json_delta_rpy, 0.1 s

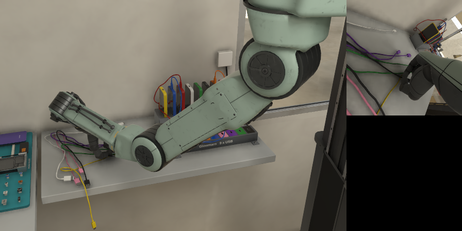R 481 -453 858, -13 13 -98, -69 -73 0, 0, tips 22 49 129, 25 62 131, 8 55 75, -14 51 67. Camera 285 672 1612, -2 -88 -47, -100 2 -1

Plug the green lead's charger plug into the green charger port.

{"arm": {"position": {"x": -5.2, "y": -6.7, "z": 0.0}, "rotation": {"roll": 0.5, "pitch": 0.5, "yaw": 1.9}}}
